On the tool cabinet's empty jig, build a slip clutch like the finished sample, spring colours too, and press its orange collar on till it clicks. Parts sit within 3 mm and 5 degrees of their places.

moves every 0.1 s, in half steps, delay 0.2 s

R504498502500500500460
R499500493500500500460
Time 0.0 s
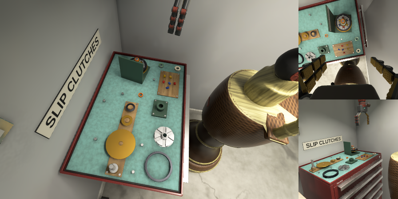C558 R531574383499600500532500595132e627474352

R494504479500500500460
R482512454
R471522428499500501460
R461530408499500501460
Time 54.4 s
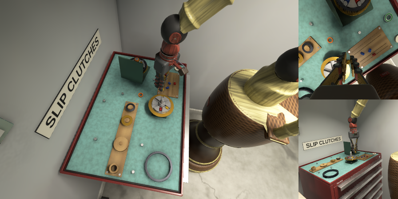C558 R521630349500600501570500571011e597487347

R488518476497492500500
R499514496
hold
hold
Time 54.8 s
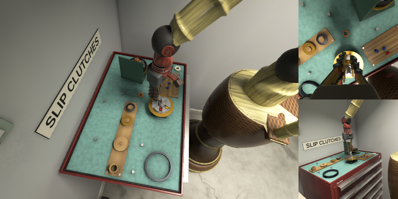C558 R515631337500600500563500577011e592489342

R503498500499500501497
R503498500500500500497
R501498501500500500497
R501496501500500500497
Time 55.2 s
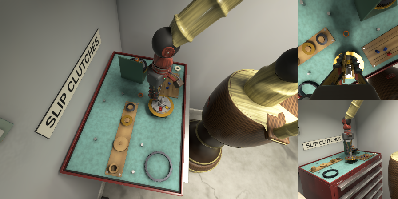C558 R515632337499600500563501578011e592489343

R504496502500500500497
R504494502500500500497
R504494502500500500497
R501496501500500500497
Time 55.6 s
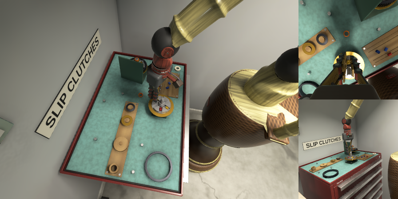C558 R515632337499600500563501578011e591489342

R501498501500500500497
R501498501499500501497
R504496502499500501497
R504496502500500500497
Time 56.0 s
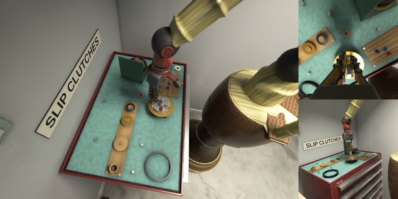C558 R515632337500600500563500578011e591489342

R504496502500500500497
R501496501500500500497
R501496501500500500497
R504500502501500501497
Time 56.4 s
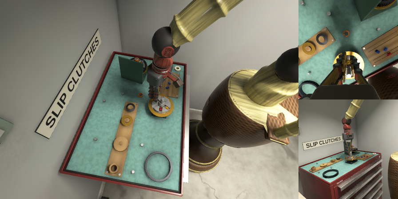C558 R515632337499600500563501578011e592489343

R504506502501500501497
R504506502
R501502501500500500497
R503500500500500500507
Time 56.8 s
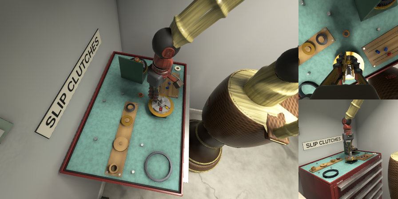C558 R515633337499600500563501578011e591489342

R504498502
hold
hold
hold
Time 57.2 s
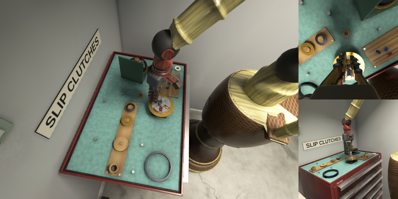C558 R515633337499600500563500578011e591490342

hold
R503490503500500500504
R504478504500504500500
R513470520499510501500
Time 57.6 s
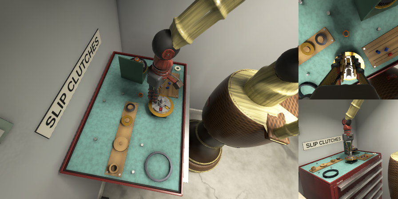C558 R515633337499600500563500578018e591490342

R528472545499516501500
R541484571500520500500
R551500587500524500500
R555514591500526500500
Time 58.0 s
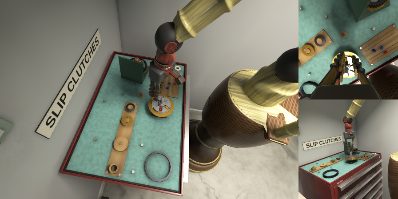C558 R517629341498600500568501574022e595487344

R555518591501526499500
R551522587501524499500
R547528580501524499500
R539532562501520499500
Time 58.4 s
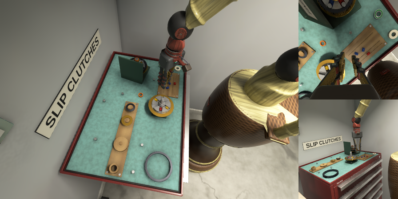C558 R528631359499600499579501561022e601485351

R523530536501514499500
R508520514503508500500
R503510503
hold
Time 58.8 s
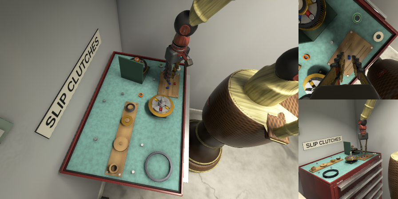C558 R535637372499600499587501549022e601487356

hold
hold
hold
R503502503
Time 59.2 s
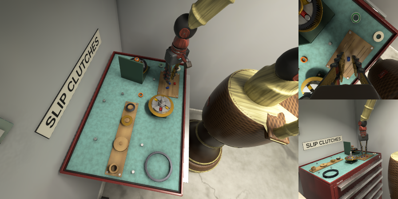C558 R535639372499600501588501548022e600487356

R503508503
R504516502
R503520500
R501518501
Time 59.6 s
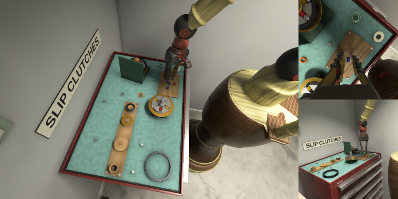C558 R535640372499600501588500548022e599488357

R501512501
hold
R504500502
hold
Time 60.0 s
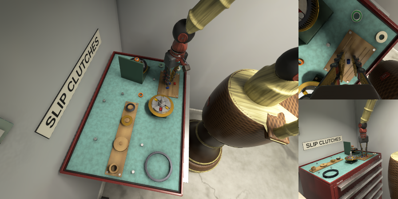C558 R535644372499600501588500548022e596490357

R503498500499502501486
hold
R503498500500500500500
hold
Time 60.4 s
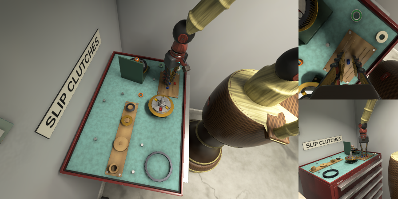C558 R535644372499600500588501547022e596490357

hold
R503496503
hold
hold
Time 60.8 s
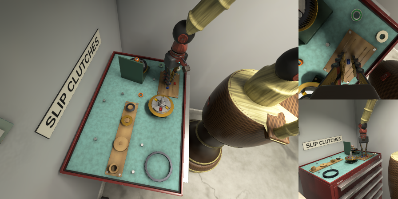C558 R535645372499600501588501547014e596490357

R503492500500498500500
R501484499500494500497
R500470494500486500497
R498458489500474500497
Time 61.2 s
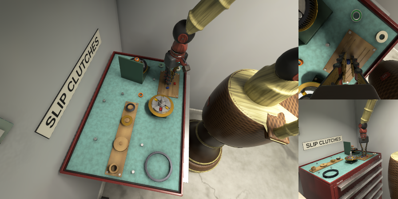C558 R535644372499600501588501548011e596490357

R491450478500466500497
R486450467500462500500
R483456458499462499500
R480460455499462499497
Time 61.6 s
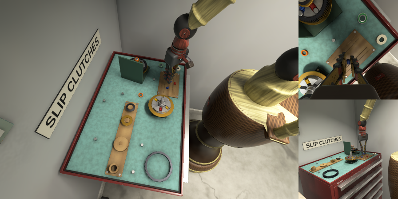C558 R534637369499600501579501561011e601487355

R476462454497460500497
R479464454499460501497
R480464453499462501497
R479464451500462500500
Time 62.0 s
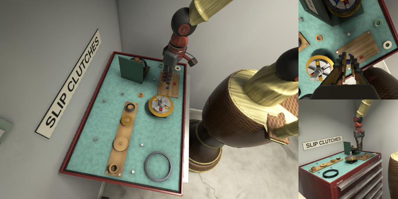C558 R529629360499600500559500581011e603484351

R479464451499460499497
R480466453499460499497
R478466452499462501497
R479468451499462501500
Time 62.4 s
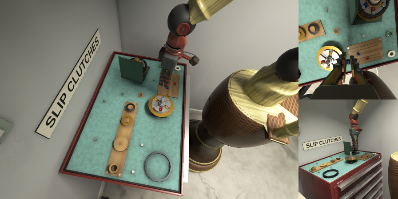C558 R525622350499600500534500594011e604483347

R478470450499462501500
R476476448499460499497
R478490447499460499497
R478506450499460501497
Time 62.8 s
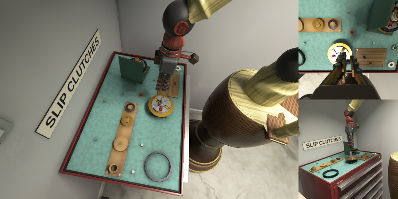C558 R519616339499600500507500600011e604482344

R483524458499462501500
R490538471499464501500
R496548484499470501500
R500550494499478501500
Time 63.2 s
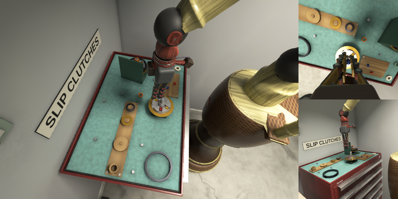C558 R514617329499600500479500598011e599485340

R503546500
R503540503499496501500
R503526503
R504510502
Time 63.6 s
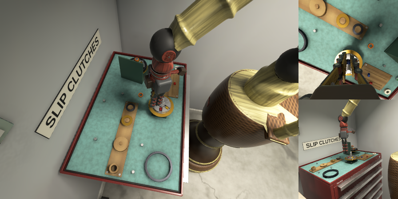C558 R513628327499600499463500593011e592489339

hold
R503496500500500500497
R501496501500500500497
R501496501500500500497
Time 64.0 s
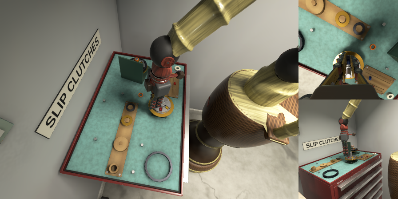C558 R513632327499600499463501593011e591490339

hold
R504496502500500500497
R504496502500500500497
R503498500500500500497
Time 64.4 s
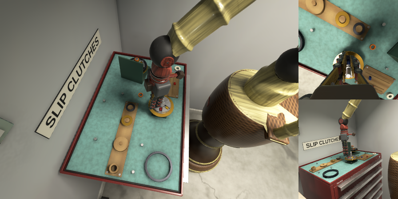C558 R513632327499600499463501593011e590490339

R501498501500500500497
R501496501500500500497
R503498503
R504504502500502500497
R504508502500502500497
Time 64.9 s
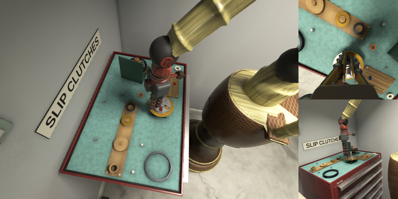C558 R513632327499600499463501593011e590490339

R503504500500500500497
R501498501500500500507
hold
hold
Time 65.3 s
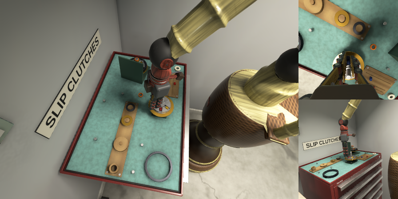C558 R513633327500600499464501593011e589491338

hold
hold
hold
R503490500
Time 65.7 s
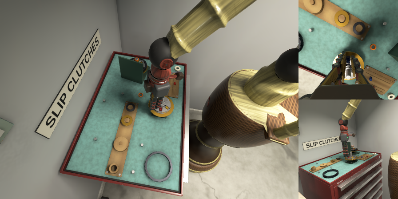C558 R513633327500600499464501593018e589491338

R503478500
R503454503
R504426504
R509412513500502503504
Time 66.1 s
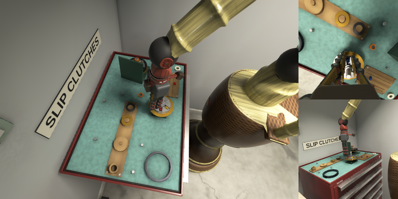C558 R513632327500600499464501593018e590490338

R520416528
R534446551500502500500
R543486569500502497500
R550526580500502497500
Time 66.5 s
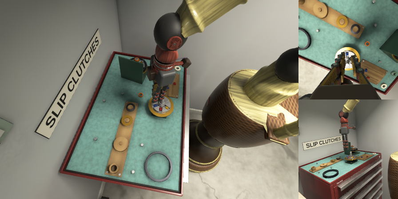C558 R515617329498600499464500593018e601484341

R551548581501504499500
R550556580
R551560578
R548562572500502500500
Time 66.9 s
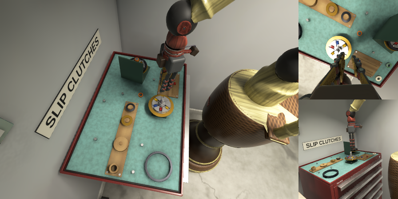C558 R524619344499600499466501594022e606482346

R543564564500504500500
R531556548
R517542528
R508526509
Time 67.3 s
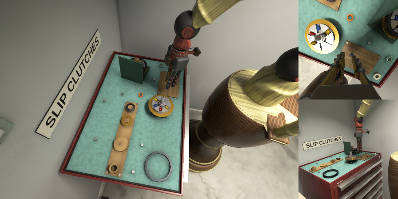C558 R533632359499600498468501595022e604485351

R504510502
hold
hold
hold
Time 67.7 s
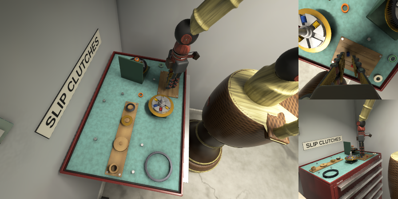C558 R535639362499600499469501595022e600487353

hold
R501502501
R501508501500498500500
R503516503
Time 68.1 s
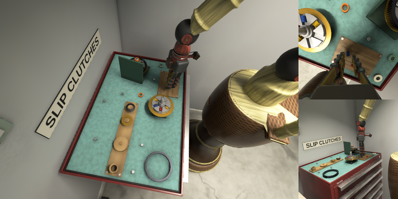C558 R535639362499600499469500595022e601487353

R503520503
R504518502
R503512500
hold
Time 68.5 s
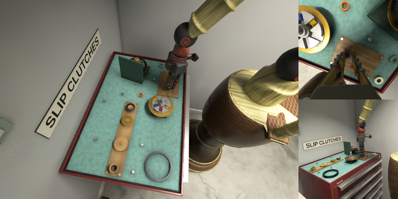C558 R535642362499600499468500595022e598489353

hold
hold
R501498501501498501486
hold
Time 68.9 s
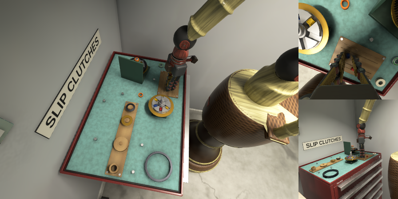C558 R535644362499600499468500595022e597490353

R504498502500500500500
R504496502
hold
hold
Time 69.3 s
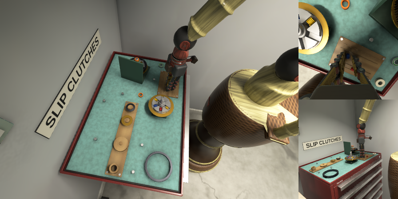C558 R535645362499600500467500594019e597490353

hold
hold
R503490500500500500497
R501476499500500500497
R500454489500498500497
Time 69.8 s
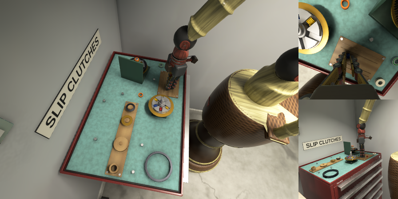C558 R535644362499600500467500595011e597490353

R500432470500498500497
R498428442500498500500
R492442415
R489466401499496499497
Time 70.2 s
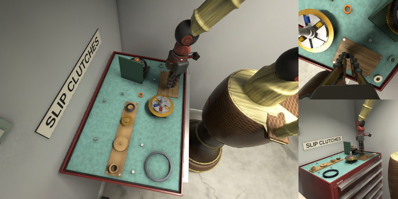C558 R535637360499600500467500594011e602486351

R488486399497496500497
R492502420497498500497
R497516453497498500497
R502518482
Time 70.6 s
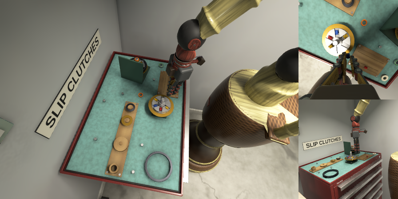C558 R532628340499600500465499594011e606483344

R504512496
R504500502500500500497
R504498502500500500497
R503496500500500500497
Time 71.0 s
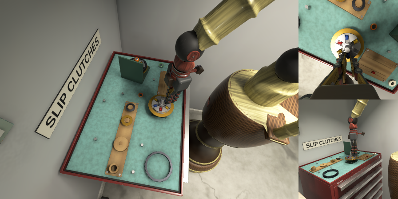C558 R531632334499600499464500593011e603485342

R503500500500500500497
R503504500500500500497
R503508500500500500497
R501504501499500501497
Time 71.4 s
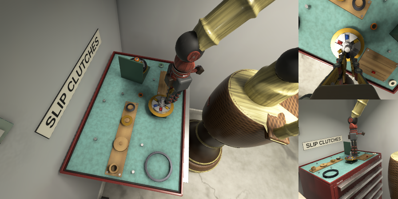C558 R532632334499600500464500593011e603485342

R501500501499500501507
hold
R504496502
hold
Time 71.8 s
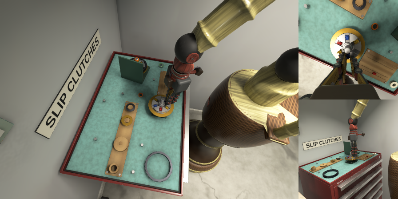C558 R532633334499600499464501593011e602485342

hold
hold
R503494503500498500504
R503486503500494500500
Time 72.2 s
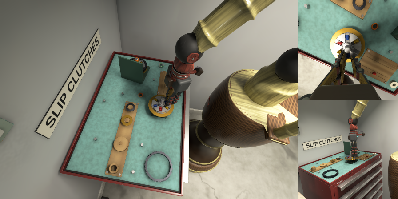C558 R532633334499600499464501593018e602485342

R505476512500486500500
R510468523500476500500
R516474540500466500500
R518486552500462500500
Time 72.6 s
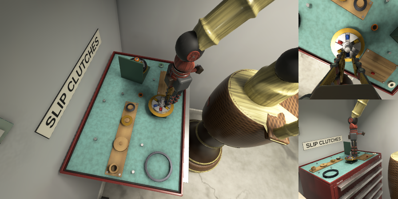C558 R532631335499600499460501591022e604485342

R521500557500462500500
R521506557501462501500
R521508557501462501500
R521508557503462500500
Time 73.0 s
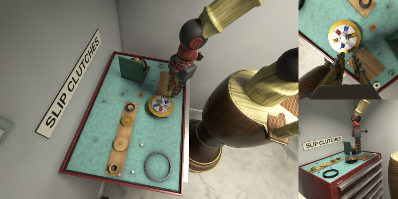C558 R535628344499600499438501578022e608483346

R522508559501462499500
R522508559501462499500
R521510557500462500500
R521512557501462501500
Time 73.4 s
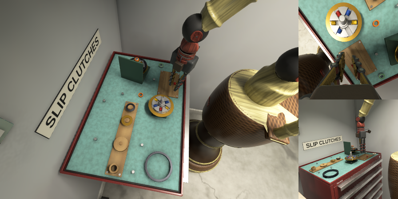C558 R539631356499600499419500559022e609483350

R519516553501462501500
R518524546503464500500
R513526532501470499500
R508522517500480500500
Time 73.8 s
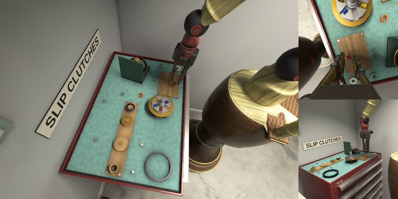C558 R543634367499600499406500535022e609484354

R504512507501488501500
R504504502
R503498500
hold
